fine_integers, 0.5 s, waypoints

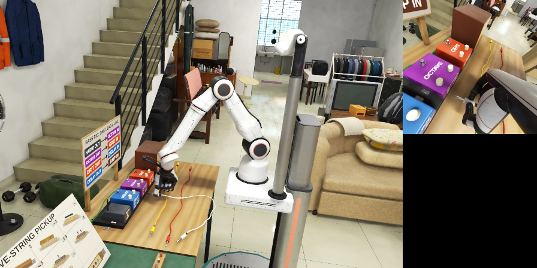R 551 86 35, 21 25 -95, -1 -97 -26, 0, tips 24 52 154, 26 80 156, 9 64 89, -15 61 80, -31 59 72. Base. Camera 131 1516 910, 13 -94 -33, -98 -16 6
55090,8639,3454,-28674,470,-3016,0,2428,5211,15355,2584,8039,15613,927,6367,8897,-1460,6111,7963,-3113,5932,7243,0,0,0

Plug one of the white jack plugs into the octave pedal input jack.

55191,8609,3502,-28629,473,-3086,44,2632,5906,15157,2686,7341,15316,929,6370,8890,-1460,6211,7763,-3113,6032,7143,3,3,0
